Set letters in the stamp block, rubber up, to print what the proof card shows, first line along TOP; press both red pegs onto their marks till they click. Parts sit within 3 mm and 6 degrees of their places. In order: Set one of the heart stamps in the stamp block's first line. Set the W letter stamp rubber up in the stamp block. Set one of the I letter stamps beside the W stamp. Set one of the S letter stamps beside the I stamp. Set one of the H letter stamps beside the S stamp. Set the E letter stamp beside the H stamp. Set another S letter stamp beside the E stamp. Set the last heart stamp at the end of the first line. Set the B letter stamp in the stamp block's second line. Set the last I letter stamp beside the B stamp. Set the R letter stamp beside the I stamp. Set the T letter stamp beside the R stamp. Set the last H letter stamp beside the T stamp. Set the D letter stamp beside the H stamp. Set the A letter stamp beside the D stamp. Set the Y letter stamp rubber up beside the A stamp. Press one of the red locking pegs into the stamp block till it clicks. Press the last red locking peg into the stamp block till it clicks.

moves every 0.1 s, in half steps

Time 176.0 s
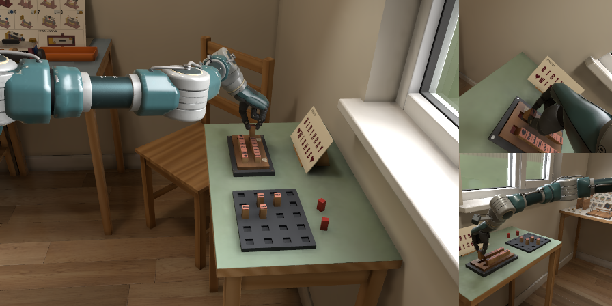C532 R526649532499600499599501514004t515534624i516560625m507545563r490542556l478541551e482585449

hold
hold
hold
hold
R498500498502504500500
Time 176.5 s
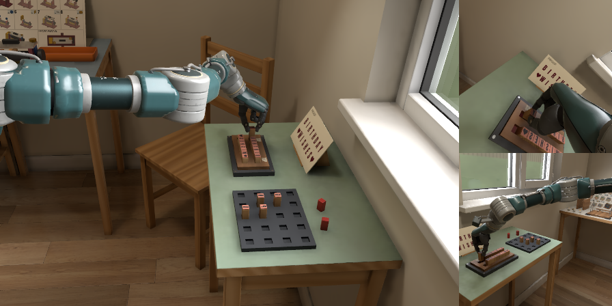C532 R525650532500600499599501513004t515534624i516560625m507545563r490542556l478541551e481586448

R496502499502510498500
R496506499501512496500
R496508501502508498500
R498510498
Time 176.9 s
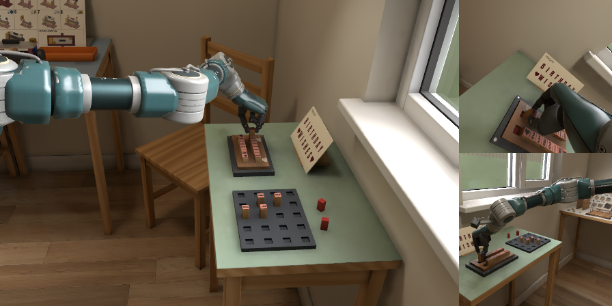C532 R525651532501600501600499507004t515534624i516560625m507545563r490542556l478541551e481587449

R498510498
R496510499
R497508496
R497506492
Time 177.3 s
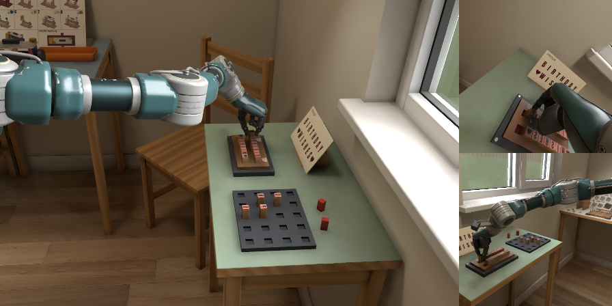C532 R525654532501600501600499507004t515534624i516560625m507545563r490542556l478541551e480589449

R499506490
R499506490
R497508494
R496506499
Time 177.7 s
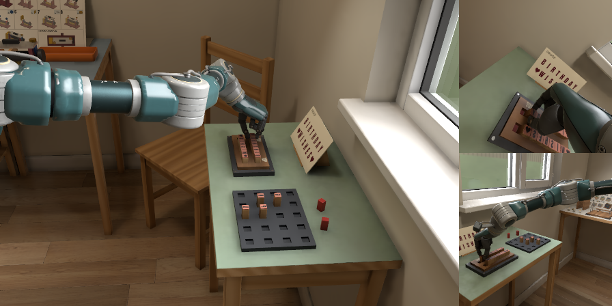C532 R526655530501600501600499507004t515534624i516560625m507545563r490542556l478541551e481589448

R496504501
hold
hold
Rt501508498i501492498r500501500
Rt501504499i501496499
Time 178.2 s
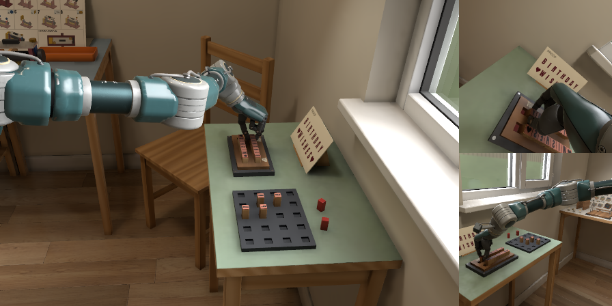C532 R525656530501600501600499507004t515534624i516560626m507545562r490543556l478541551e481590448

Rt500499500i500501500r500499500
Rr500499500
Rt500498500i500501500
Rt500498500i500502500
Rt500497500i499503500
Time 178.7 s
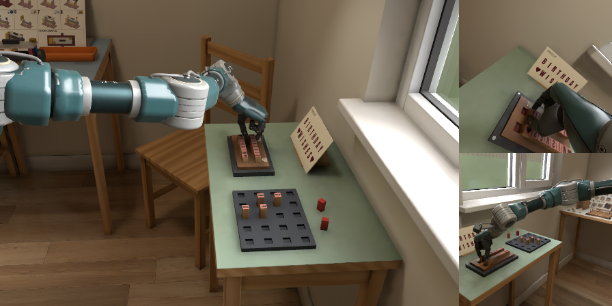C532 R525656530501600501600499507008t515531624i516563626m507545562r490542556l478541551e481590448

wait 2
Rt500498500
Rt500497500
R496486499e501490504
R496472499e505480503
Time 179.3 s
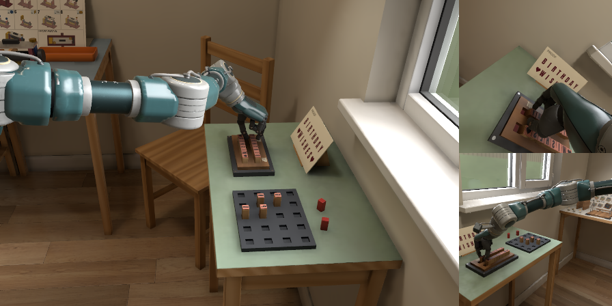C532 R525655530501600501600499507010t515530624i515565626m507545562r490542556l478541551e481589448

R501454490
R507448477500502500500m500500502r500498502l501498502
R521454448498504500500t500501500m500499507r500499506l501498505
R530472425498506500500m500499505r500499505l501498505
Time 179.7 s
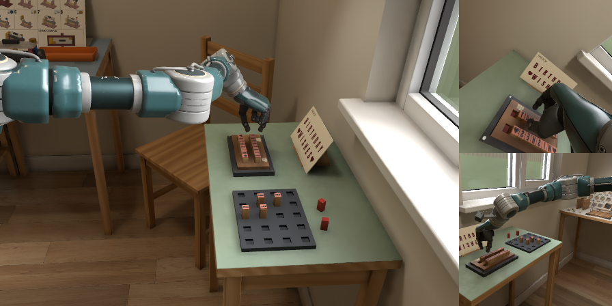C532 R527646525501600501600499506012t515528624i515565626m507544565r490540559l479540553e484584443

R537488404500508500500m499499507
R538496398500510500500m499500505r500500502l500500502e524490414
R537498396500510500500m500500505r500500502l500500502
R538498398500510500500r500500502
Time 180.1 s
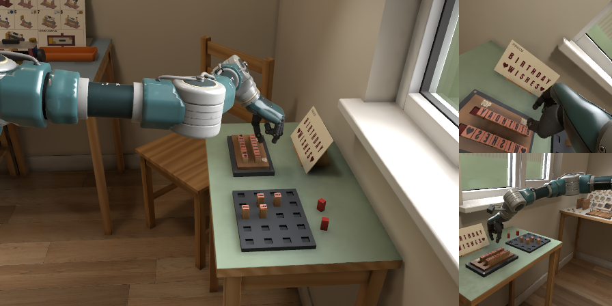C532 R535645505501600501600499499011t515529624i515565626m506543572r490540563l479539557e490582425

R540498397500510500500m500500502r500500502l500500502
R540498397498512502500r500500502
R538498398498512502500r500500502
R538498398498512500500e498490432
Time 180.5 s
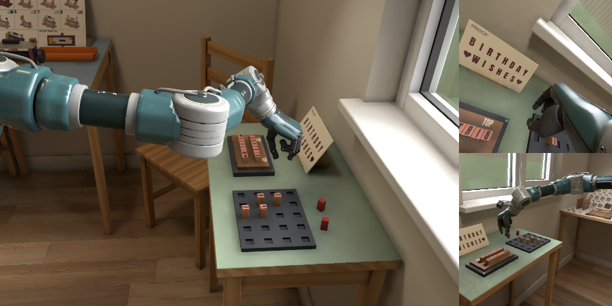C532 R544645484500600500600500491010t515529624i515565626m506543574r490540565l478539559e491582409

R538500398500510500500e496486432
R540498397500510500500
R540498397500510500500
R537498396500512500500
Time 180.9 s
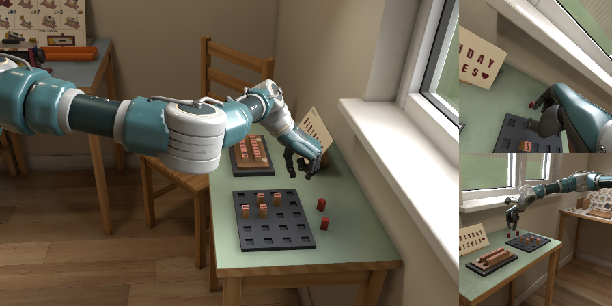C532 R552645463500600500599500484010t515529624i515565626m506543574r490540566l478539559e490579394

R538500398500510500500
R538502400500510500500
R532512413498508500500
R525526432
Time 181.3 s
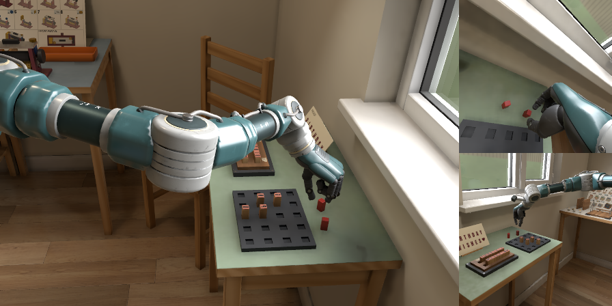C532 R560646443500600500597500477010t515529624i515565626m506543574r490540566l478539559e487579383

R513534462500502500500
R504536483e501506504
R498524498
hold
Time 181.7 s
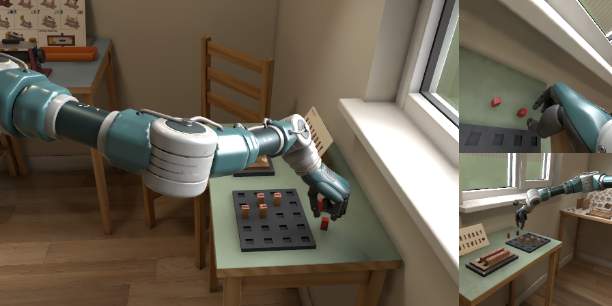C532 R563653438500600500597501476010t515529624i515565626m506543574r490540566l478539559e487580383

hold
hold
R501508506500494500500
R504518514500488500500
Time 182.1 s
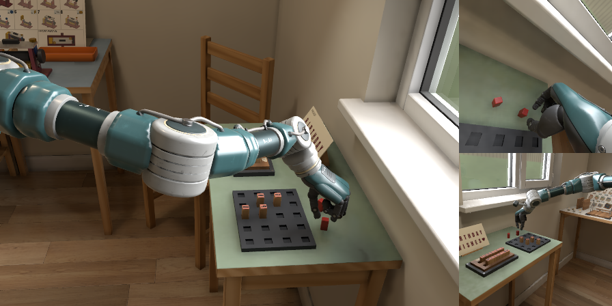C532 R563654439500600500598501479010t515529624i515565626m506543574r490540566l478539559e487580383

R503526518
R500522514
R499514508
hold
